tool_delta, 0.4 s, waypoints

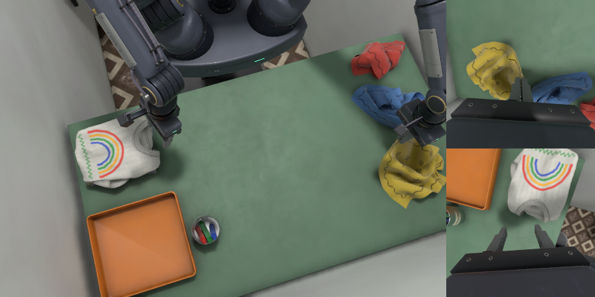R -172 822 256, -21 97 -16, -60 0 80, 60. L 499 879 258, 6 99 -13, -41 14 90, 2. Base. Camera 984, 0 97 25, 100 0 0

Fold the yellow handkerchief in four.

R500500500 L518504422518506512501 B500500500
